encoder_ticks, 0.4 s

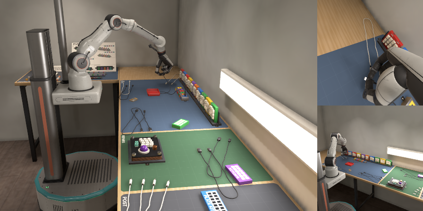R joints -29 42 77 -3 49 -20, 643 384 80, -31 -5 -95, 81 51 -29, 0, tips 25 52 155, 27 77 157, 9 64 89, -14 61 79, -31 60 72. Torso joints 498. Base. Camera 351 -1863 659, 12 93 -35, 99 -12 1
1721,2524,2919,2017,2608,1825,0,25,52,155,27,77,157,9,64,89,-14,61,79,-31,60,72,498,0,0,2048

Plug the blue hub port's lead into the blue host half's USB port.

1704,2606,2832,1912,2769,1932,0,27,69,145,28,66,152,9,64,89,-14,62,78,-32,60,71,498,0,0,2048
